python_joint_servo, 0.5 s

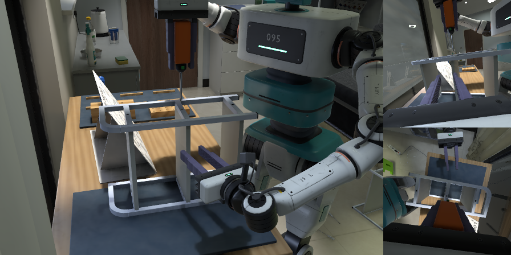R joints 123 25 -91 90 -62 100 4, 432 -85 418, 4 3 -100, 89 -45 2, 42. L joints 65 32 -83 52 -11 82 71, 512 51 232, -23 -97 0, -97 23 -1, 40. Torso joints 382. Base. Camera 1042 621 675, -61 -67 -43, -74 68 0
right.servo_j([2.140, 0.442, -1.589, 1.566, -1.076, 1.745, 0.067])
right.gripper.move(0.042)
left.servo_j([1.130, 0.552, -1.449, 0.911, -0.189, 1.434, 1.245])
left.gripper.move(0.040)
torso.move(0.382)
base.move(0.000, 0.000, 0.000)

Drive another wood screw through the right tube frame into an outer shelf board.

right.servo_j([2.137, 1.062, -1.439, 2.111, -1.155, 1.565, -0.291])
right.gripper.move(0.032)
left.servo_j([1.129, 0.554, -1.449, 0.912, -0.188, 1.433, 1.244])
